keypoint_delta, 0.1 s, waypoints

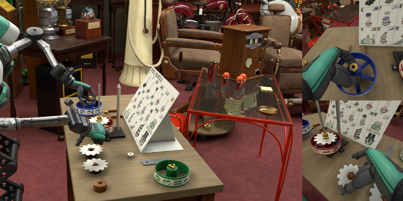R -208 668 1289, -23 87 44, 85 -4 53, 96, tips 16 -10 124, 23 99 126, 6 104 125, -10 40 66, -22 39 59. L -282 661 1674, 32 88 -34, -74 1 -67, 34, tips 15 -23 124, 24 -71 125, 6 -72 125, -10 -41 57, -22 -41 52. Base. Camera 736, 2 35 94, 100 -5 0

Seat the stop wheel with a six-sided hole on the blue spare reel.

R499501499504500503497499497t500500500i500504498m500501500r500500499l500500500 L501469489511499511490499491t502475493i498512497m500513496r500500500l500500499 B500500500
